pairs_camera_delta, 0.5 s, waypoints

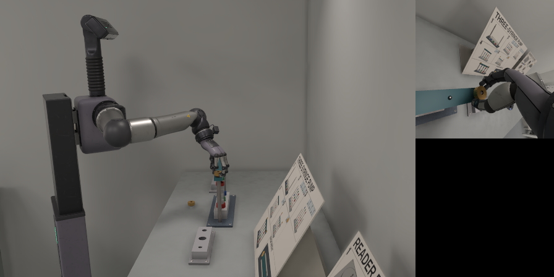R 36 114 1432, 3 98 21, 62 15 -77, 30, tips 12 18 104, 20 61 105, 5 61 105, -8 34 55. Base. Camera 604, -4 -98 -21

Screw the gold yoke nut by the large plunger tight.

position x=-1 y=-2 z=-1 rotation rx=-2.3 ry=-65.6 rz=-14.9 grip=-1 thumb thumb_x=+0 thumb_y=+0 thumb_z=+0 index index_x=+0 index_y=+0 index_z=+0 middle middle_x=+0 middle_y=+0 middle_z=+0 ring ring_x=+0 ring_y=+0 ring_z=+0 | base forward=+0 left=+0 turn_left=+0.0
